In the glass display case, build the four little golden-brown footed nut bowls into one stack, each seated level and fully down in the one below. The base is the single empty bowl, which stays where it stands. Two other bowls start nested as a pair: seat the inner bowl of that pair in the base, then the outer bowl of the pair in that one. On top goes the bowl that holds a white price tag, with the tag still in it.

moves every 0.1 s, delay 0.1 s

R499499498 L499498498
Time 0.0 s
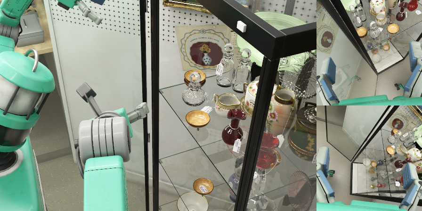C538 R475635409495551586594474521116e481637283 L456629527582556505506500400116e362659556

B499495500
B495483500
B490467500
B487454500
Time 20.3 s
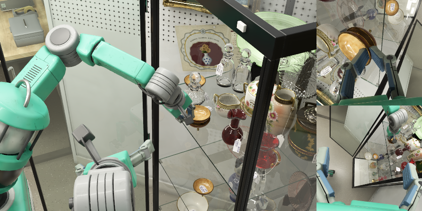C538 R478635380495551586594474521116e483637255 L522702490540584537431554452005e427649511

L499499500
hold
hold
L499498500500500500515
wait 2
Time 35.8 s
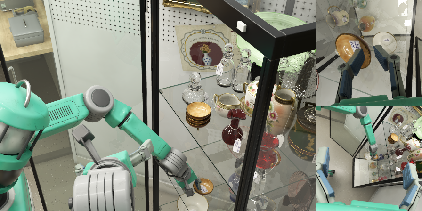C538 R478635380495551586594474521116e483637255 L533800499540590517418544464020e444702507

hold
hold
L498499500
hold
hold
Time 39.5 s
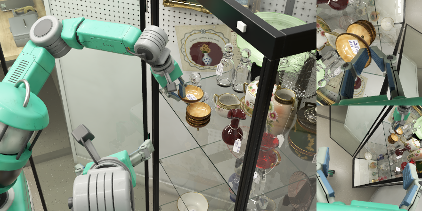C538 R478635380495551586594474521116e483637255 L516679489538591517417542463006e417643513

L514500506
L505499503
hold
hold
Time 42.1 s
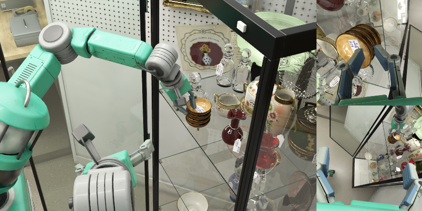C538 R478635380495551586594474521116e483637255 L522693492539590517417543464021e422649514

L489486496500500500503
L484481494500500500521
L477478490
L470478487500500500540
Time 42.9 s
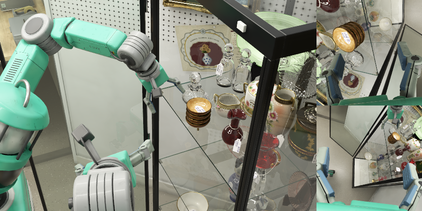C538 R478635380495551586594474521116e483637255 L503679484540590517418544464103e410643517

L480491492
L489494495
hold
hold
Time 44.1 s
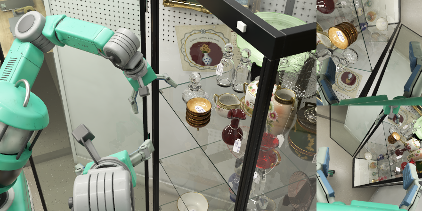C538 R478635380495551586594474521116e484637255 L496676480539590517417543464116e405641517

done
